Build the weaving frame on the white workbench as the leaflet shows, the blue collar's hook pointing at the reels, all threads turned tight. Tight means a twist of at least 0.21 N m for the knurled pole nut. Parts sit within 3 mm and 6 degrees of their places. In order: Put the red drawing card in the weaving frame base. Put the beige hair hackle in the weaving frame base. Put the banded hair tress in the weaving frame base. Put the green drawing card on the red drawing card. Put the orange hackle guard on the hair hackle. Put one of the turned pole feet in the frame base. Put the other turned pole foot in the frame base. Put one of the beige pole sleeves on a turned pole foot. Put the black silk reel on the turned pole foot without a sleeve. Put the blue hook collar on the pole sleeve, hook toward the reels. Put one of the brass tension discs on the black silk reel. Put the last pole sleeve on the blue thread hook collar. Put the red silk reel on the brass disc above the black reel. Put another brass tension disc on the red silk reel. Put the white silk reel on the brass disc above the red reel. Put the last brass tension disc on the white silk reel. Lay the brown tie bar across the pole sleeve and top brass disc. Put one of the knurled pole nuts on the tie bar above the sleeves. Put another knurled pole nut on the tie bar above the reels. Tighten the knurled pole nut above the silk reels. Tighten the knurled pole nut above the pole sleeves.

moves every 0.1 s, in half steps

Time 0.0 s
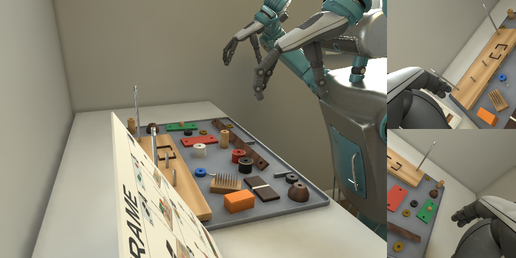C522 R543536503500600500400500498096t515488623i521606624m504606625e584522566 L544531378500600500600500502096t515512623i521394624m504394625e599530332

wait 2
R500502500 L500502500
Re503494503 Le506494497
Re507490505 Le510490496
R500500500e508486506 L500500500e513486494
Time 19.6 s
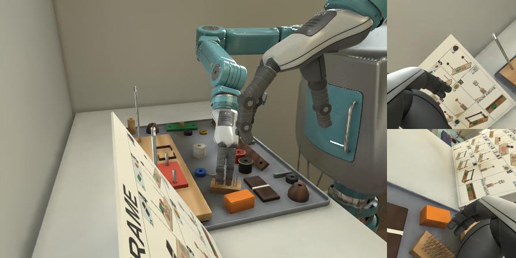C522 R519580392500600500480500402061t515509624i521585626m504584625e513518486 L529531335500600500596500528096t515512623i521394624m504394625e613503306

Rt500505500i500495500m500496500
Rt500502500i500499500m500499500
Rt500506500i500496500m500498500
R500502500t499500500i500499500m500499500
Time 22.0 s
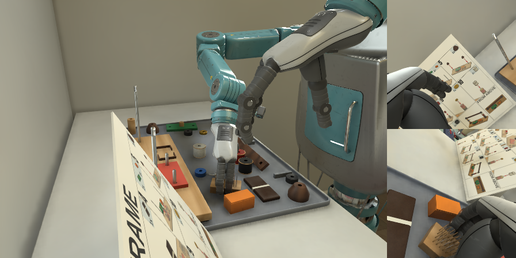C522 R518589392500600500480500402036t515521624i521572625m504572625e513522485 L529531335500600500596500528096t515512623i521394624m504394625e613503306

R496470504t501514497i500490498m500494499
R488456511500508500500
R476454521500522500500
R464458532500532500500
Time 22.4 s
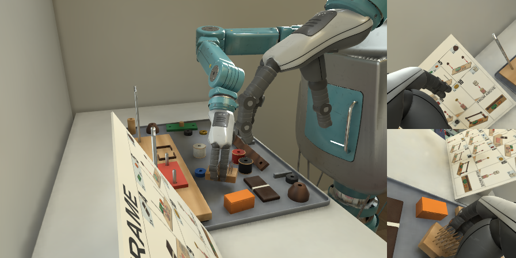C522 R515581395500600500471500404035t515521624i521571625m504572626e512518488 L529531335500600500596500528096t515512623i521394624m504394625e613503306

R457460539500536500500
R454462542500538500500
R454468542500540500500e501476531
R454474542500538500500e501478528
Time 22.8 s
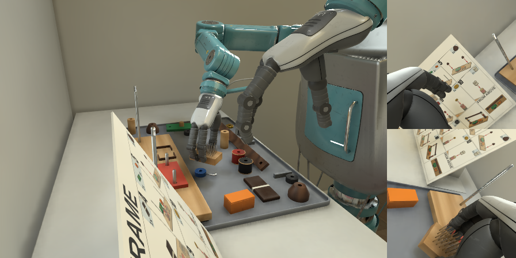C522 R505574403500600500446500416035t515521624i521571625m504572626e512514496 L529531335500600500596500528096t515512623i521394624m504394625e613503306

R452480543500538500500e502486526
R452486546500538500500e503488527
R452490546501538501500e503492524
R451494544503538500500e502496520
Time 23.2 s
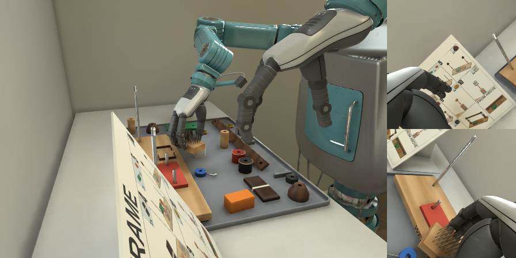C522 R496571413500600500425500434035t515521624i521571625m504572626e513511501 L529531335500600500596500528096t515512623i521394624m504394625e613503306

R450500543501538499500e502500520
R451506544500538500500e502502517
R451512547500536500500e502504517
R452518546500536500500
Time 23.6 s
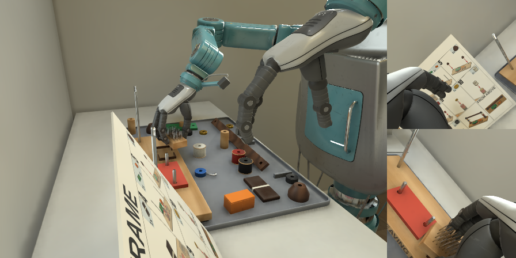C522 R487572421501600500412500453035t515521624i521571625m504572626e513512505 L529531335500600500596500528096t515512623i521394624m504394625e613503306

R454522542501536501500
R466526531501528501500
R479534519500516500500
R491530508
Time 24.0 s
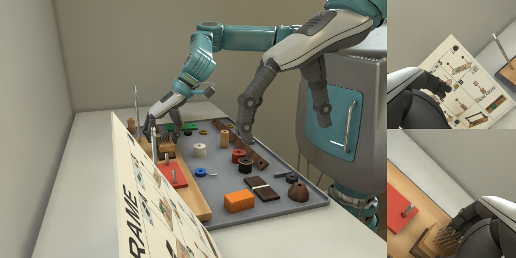C522 R479579428501600500404501472035t515521624i521571625m504572626e513515506 L529531335500600500596500528096t515512623i521394624m504394625e613503306

R497516503
hold
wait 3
R500502500
R500506500501500501500
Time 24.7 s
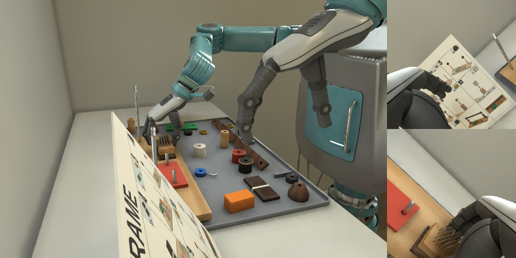C522 R479580428500600500404500472035t515521624i521571625m504572626e513516506 L529531335500600500596500528096t515512623i521394624m504394625e613503306

R500510500
R501512499503500500500
R501512499
R500512500
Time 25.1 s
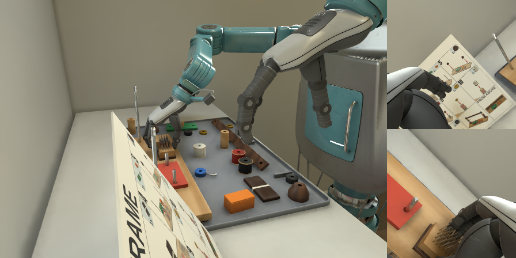C522 R479582428500600502404500472035t515521624i521571625m504571626e513517505 L529531335500600500596500528096t515512623i521394624m504394625e613503306

R500512500
hold
R500500500
hold
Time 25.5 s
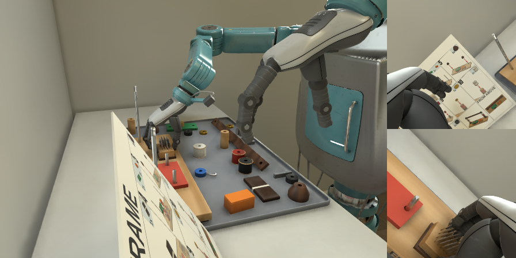C522 R479583428500600501404500472035t515521624i521571625m504571626e513518505 L529531335500600500596500528096t515512623i521394624m504394625e613503306

hold
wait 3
R501500501
R500500503
R500500503
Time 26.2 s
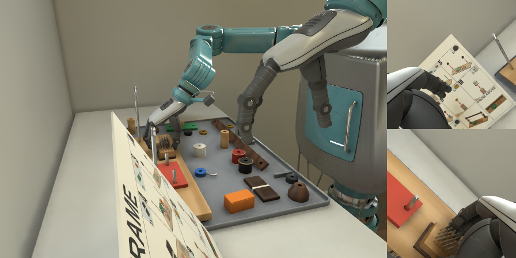C522 R479583428500600501404500472035t515521624i522571625m504571626e513518506 L529531335500600500596500528096t515512623i521394624m504394625e613503306

R498500504
hold
hold
hold
R500502500
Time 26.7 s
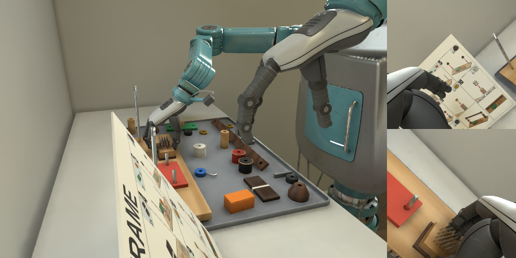C522 R479583428500600501404500472035t515521624i522571625m504571626e513518506 L529531335500600500596500528096t515512623i521394624m504394625e613503306

R500504500
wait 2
R500504500
R499506499
hold
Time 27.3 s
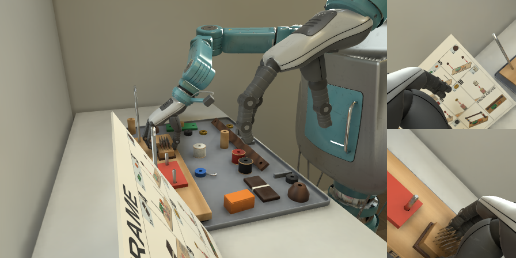C522 R478583428500600502404500472035t516521624i522571625m504571625e513518506 L529531335500600500596500528096t515512623i521394624m504394625e613503306

hold
hold
R500504500t500507499i499496499m500498499
R500502500t500501500i500500501m500499500
Rt500499500i500501500m500501500
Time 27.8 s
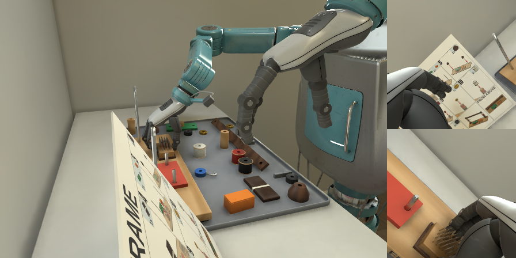C522 R478583428500600502404500472037t515519625i521571626m504571625e513518506 L529531335500600500596500528096t515512623i521394624m504394625e613503306

Rt500499500i500502500m500502500
Rt500498499i500502499m500503500
R500500500t500498500i500503500m500504501
R501484499t500492500i500509500m500511501
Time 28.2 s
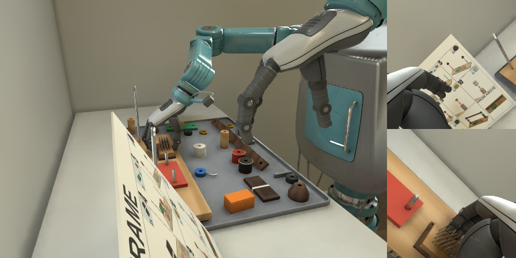C522 R478583428500600502404501472042t515517624i521574625m504574625e513518506 L529531335500600500596500528096t515512623i521394624m504394625e613503306

R505466493500498500500t500488500i500514500m500514500
R512460484500488500500t500484500i500518500m500517500
R523466474500478500500t500483500i500518500m500517500
R530474465500468500500t500482499i500518499m500518500
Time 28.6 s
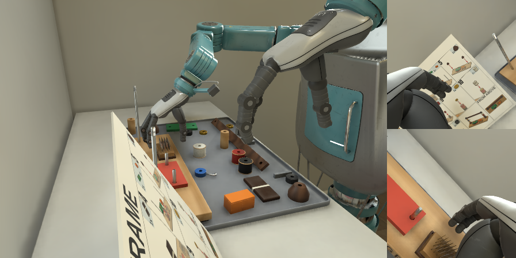C522 R482575424500600501408500462081t515498625i521595626m504594625e513515506 L529531335500600500596500528096t515512623i521394624m504394625e613503306

R535482458500464500500t500486499i500513499m501515500
R538488455499462499500i500508499e499490487
R538490455499462499500t500497499e499488484
R536490454500462500500m500501500
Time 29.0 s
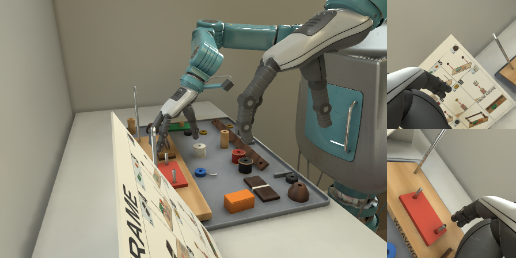C522 R489573415500600501421500438096t515488623i522605625m504606625e513513503 L529531335500600500596500528096t515512623i521394624m504394625e613503306

R536490457500464500500
R539492457499464499500
R542494460499462499500
R543498464499462499500
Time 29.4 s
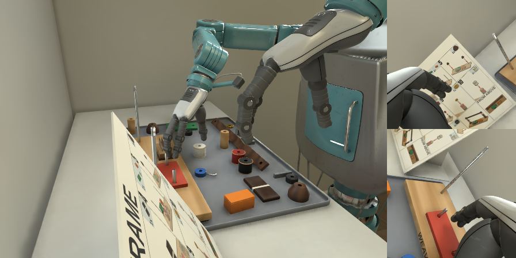C522 R498571407500600501441501420096t515488623i522604625m504606625e512513499 L529531335500600500596500528096t515512623i521394624m504394625e613503306

R547502468500462500500
R551506473500464500500e499500487
R554508476499462499500e499500487
R554508479499462499500
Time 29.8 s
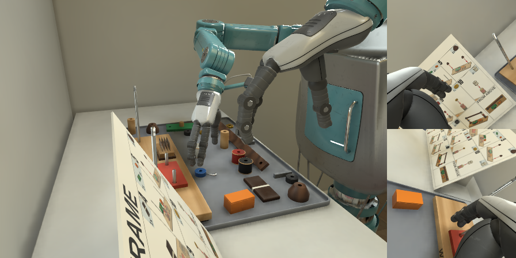C522 R508572401500600501464500407096t515488623i521604625m504606625e512513496 L529531335500600500596500528096t515512623i521394624m504394625e613503306

R553508482500464500500
R556508482500464500500
R556508482499462499500
R556510482499462499500
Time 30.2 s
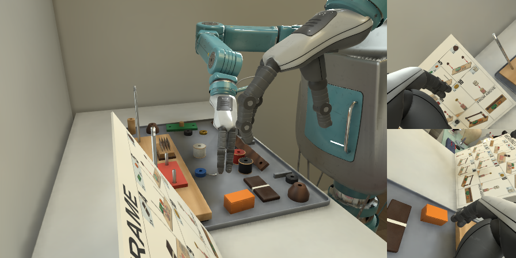C522 R520574397500600500490500400096t515488623i521604625m504606625e512515493 L529531335500600500596500528096t515512623i521394624m504394625e613503306

R556510482500462500500
R556508482500462500500
R553506482500464500500e501506472
R552508483500464497500e503508470
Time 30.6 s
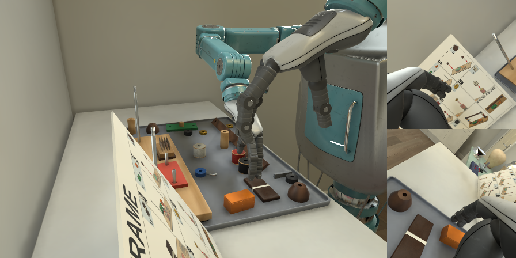C522 R531576393499600500517500401096t515488623i521604625m504606625e512517488 L529531335500600500596500528096t515512623i521394624m504394625e613503306

R546512485500468497500
R533520489500478500500
R519526494500488500500
R509520498
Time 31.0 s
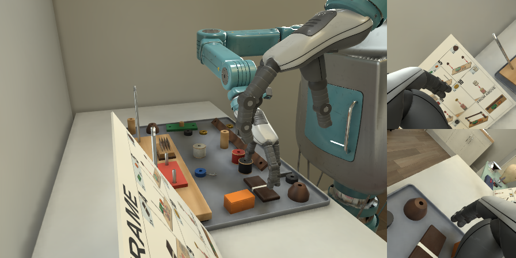C522 R537580392500600500531500405096t515488623i521604625m504606625e513520483 L529531335500600500596500528096t515512623i521394624m504394625e613503306

hold
R500502500
hold
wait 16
R500512500
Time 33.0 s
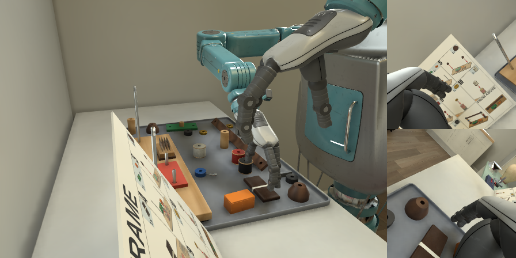C522 R537580391500600500531500405096t515488623i521604625m504606625e513521483 L529531335500600500596500528096t515512623i521394624m504394625e613503306

R500526500
R500538500
R499542499
R500538500
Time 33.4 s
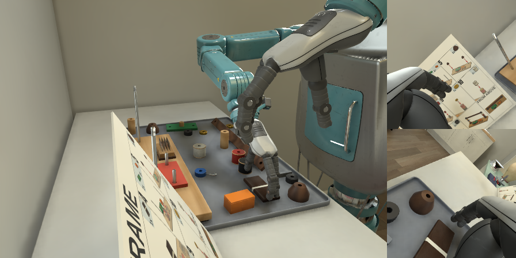C522 R537587391500600500531500405096t515488623i521604625m504606625e513525483 L529531335500600500596500528096t515512623i521394624m504394625e613503306

R500528500
R500516500
hold
hold
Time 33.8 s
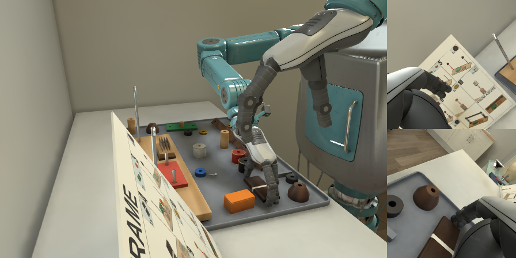C522 R537591391500600499531499405096t515488623i521604625m504606625e514527483 L529531335500600500596500528096t515512623i521394624m504394625e613503306

hold
R499506501
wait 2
Rm499501500
hold
Rt500508501i500497500m499497500
Rt500511501i500495500m500494500
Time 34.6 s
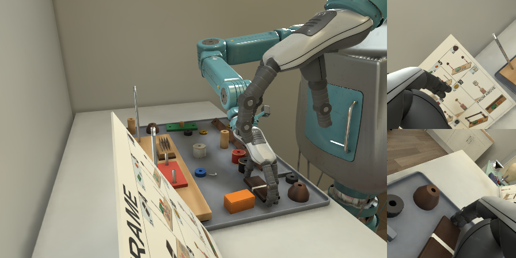C522 R537591391501600499531499405096t515489623i521603625m504606625e514528483 L529531335500600500596500528096t515512623i521394624m504394625e613503306

Rt500510501i500496500
Rt500503501i500503499m500494501
Rm500493501
hold
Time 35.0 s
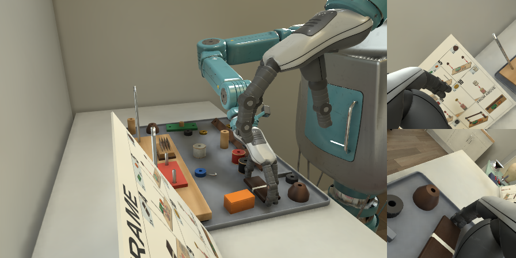C522 R537591391501600499531499405096t515492624i521602625m504604625e514528483 L529531335500600500596500528096t515512623i521394624m504394625e613503306

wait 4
Rm500498501
Rt500507502i500499501m500497501
Rt500511502i500496501m500495501
Rt500514502i499494502m500494501
R499502501t500512502m500493501
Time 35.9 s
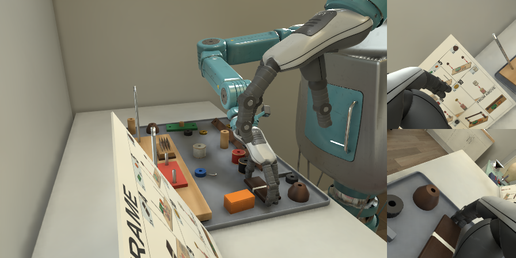C522 R537591391500600499531499405093t515495625i521603625m504604625e514527483 L529531335500600500596500528096t515512623i521394624m504394625e613503306

R499486501i499492502e497482497
R496464501
R487444501500508500500i500492502
R480438502500518500500
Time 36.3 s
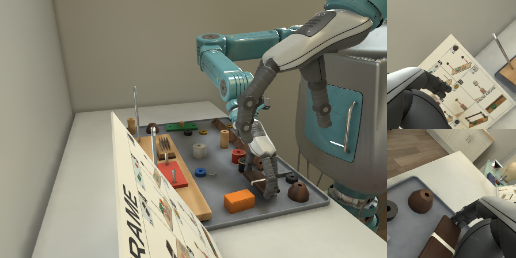C522 R536584391500600500529500404092t515494624i521602625m504601625e513523483 L529531335500600500596500528096t515512623i521394624m504394625e613503306

R472446501500528500500
R466456501500534500500
R462466502500538500500
R459468502500538500500e501468510
